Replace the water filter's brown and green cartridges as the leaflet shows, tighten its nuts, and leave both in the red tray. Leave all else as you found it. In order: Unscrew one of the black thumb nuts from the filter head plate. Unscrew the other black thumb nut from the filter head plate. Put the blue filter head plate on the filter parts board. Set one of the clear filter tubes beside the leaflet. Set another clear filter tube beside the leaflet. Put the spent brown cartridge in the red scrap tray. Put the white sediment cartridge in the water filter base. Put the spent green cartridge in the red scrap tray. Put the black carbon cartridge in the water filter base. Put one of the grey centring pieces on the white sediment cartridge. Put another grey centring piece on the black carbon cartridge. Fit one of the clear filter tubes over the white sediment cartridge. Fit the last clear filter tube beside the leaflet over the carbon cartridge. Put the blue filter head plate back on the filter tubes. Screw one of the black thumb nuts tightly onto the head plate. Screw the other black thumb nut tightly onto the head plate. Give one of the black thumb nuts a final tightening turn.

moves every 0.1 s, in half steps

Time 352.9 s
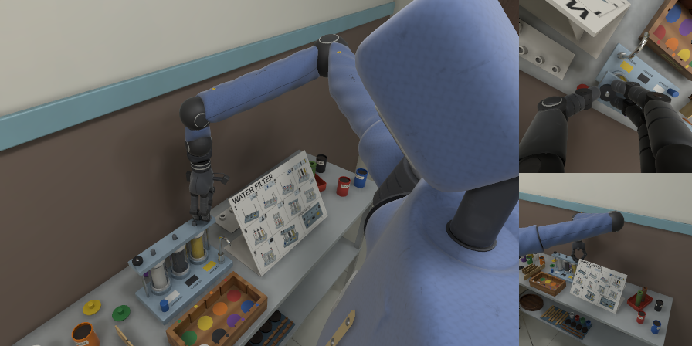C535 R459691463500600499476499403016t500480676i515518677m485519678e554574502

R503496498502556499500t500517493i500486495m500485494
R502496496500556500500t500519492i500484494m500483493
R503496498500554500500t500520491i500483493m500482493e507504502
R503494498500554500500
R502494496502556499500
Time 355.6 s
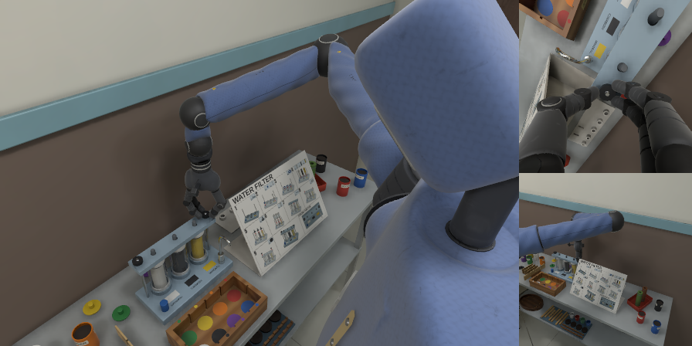C535 R460690462501600500403501523020t500478676i515520678m485521678e554573502

R500480497t500495499i500505499m500504499
R501468494t500496500i500506500m500505500e507486500
R504452492t500497501i500504501e505462494
R508438487e508450491
R510432480e512460493
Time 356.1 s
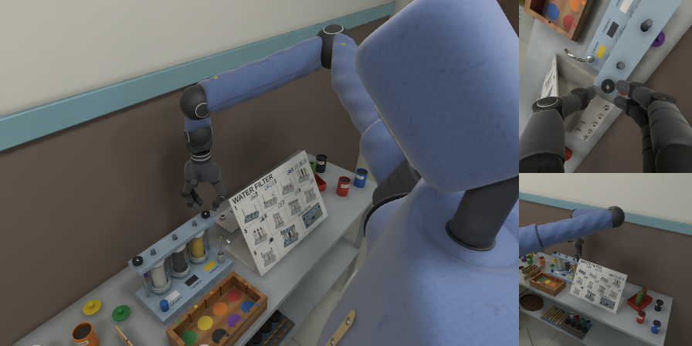C535 R461680461500600500403500523031t500473676i515526678m485526678e556565501

R516428471t500491500i500509500m500509500e516470495
R524426459t500482500i500517500m500518500e520474497
R533430448500500500500t500477500i500523500m500523500e519476496
R539440438t500484500e516478495
R536456438m500509500e511476494
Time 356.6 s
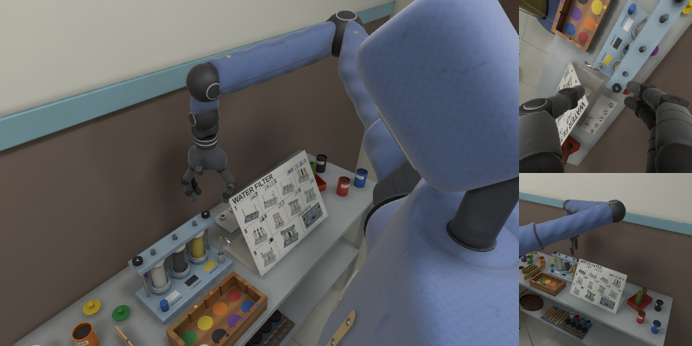C535 R468662450499600500403499523074t500451677i515547678m485547678e561557499

R530470447e507464490
R523480460i500501500e507464490
R517486472e507476492
R511492484e504490495
R504496492500500500500
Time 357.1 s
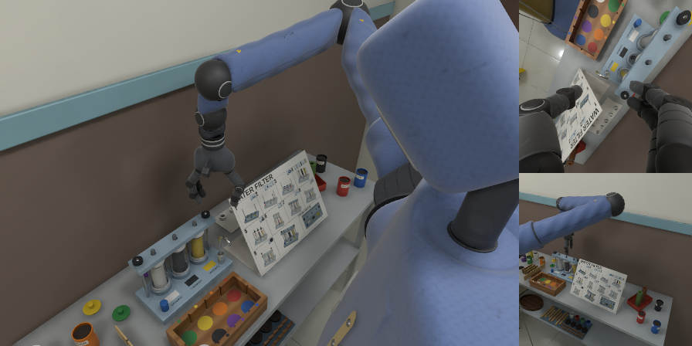C535 R473657441500600500403500523079t500448677i515550678m485550678e562548497

hold
hold
hold
R502496496
hold
